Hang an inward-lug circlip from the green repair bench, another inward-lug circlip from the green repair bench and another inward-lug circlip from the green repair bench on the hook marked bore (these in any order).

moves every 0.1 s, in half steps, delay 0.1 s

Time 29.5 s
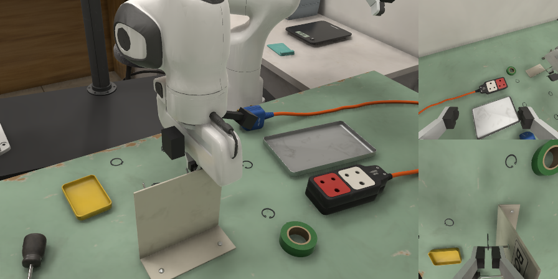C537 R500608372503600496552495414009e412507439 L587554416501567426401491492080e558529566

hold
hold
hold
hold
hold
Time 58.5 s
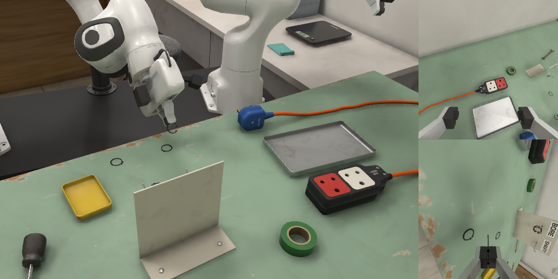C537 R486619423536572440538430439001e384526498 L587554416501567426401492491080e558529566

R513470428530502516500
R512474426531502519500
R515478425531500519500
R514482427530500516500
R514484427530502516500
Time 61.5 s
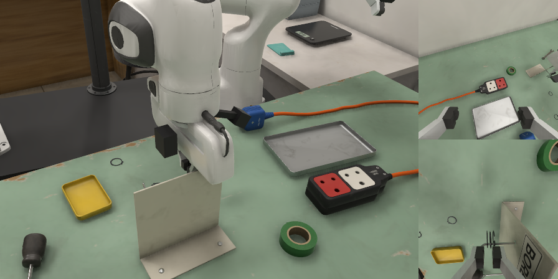C537 R498608373502600496551495414011e411506441 L587554416501567426401491492080e558529566

hold
hold
hold
hold
hold
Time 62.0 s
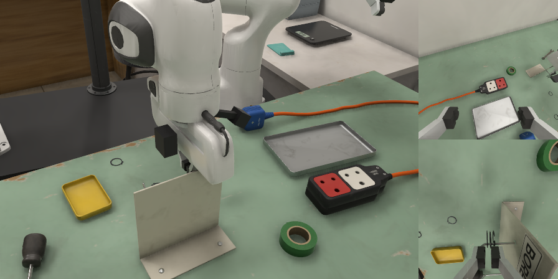C537 R498608373502600495551495414007e411506441 L587554416500567426401491492080e558529566

hold
R493492512
R484480526499500497500
R476470539498500492500
R472468546497500489540
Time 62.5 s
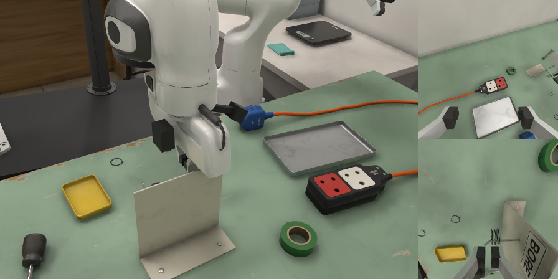C537 R496606376504600495551494414007e408504442 L587554416500567426401491492080e558529566

R474476543496500488540
R480482532496500488540e435470465
R483486527496500488540e434474443
R481486524497500489540
R480488530498500487538e416490384
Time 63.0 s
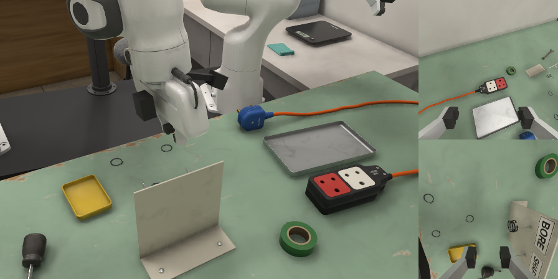C537 R490599386516598491550484415041e388494434 L587554416500567426401491492080e558529566

R476484539495500481500
R476472547493498477500
R478474540495498481500
R483482525497498486500
R490492513
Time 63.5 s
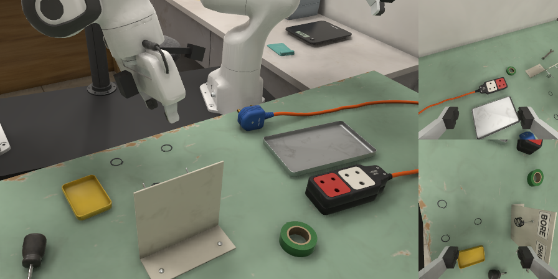C537 R484594396532594486546472416079e366493412 L587554416500567426401491492080e558529566

R498498503501500498500
hold
hold
hold
hold
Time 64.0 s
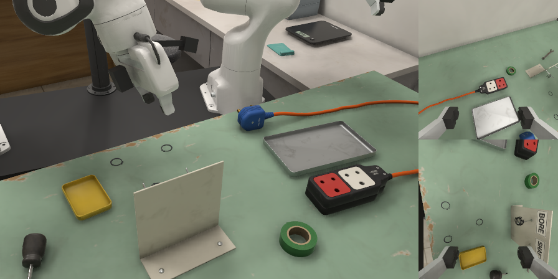C537 R483593398536592486545470416079e363493412 L586554416500567426401491492080e558529566

hold
hold
hold
hold
hold
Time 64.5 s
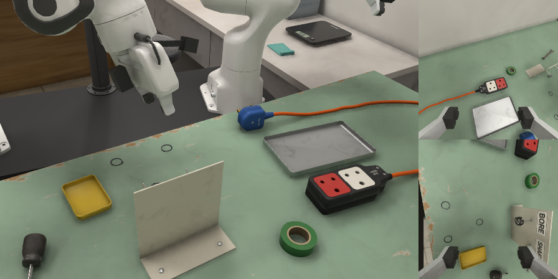C537 R483593398536592486545470416079e363493412 L587554416501567426401491492080e558529566

hold
hold
hold
hold
hold
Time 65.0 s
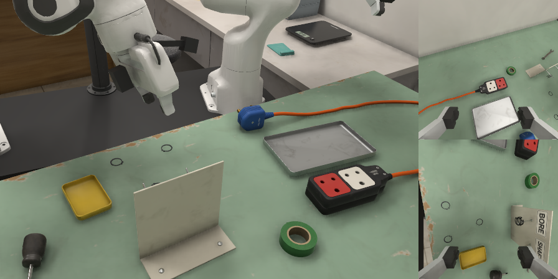C537 R483593398536592486545470416079e363493412 L587554416500567426401491492080e558529566

done
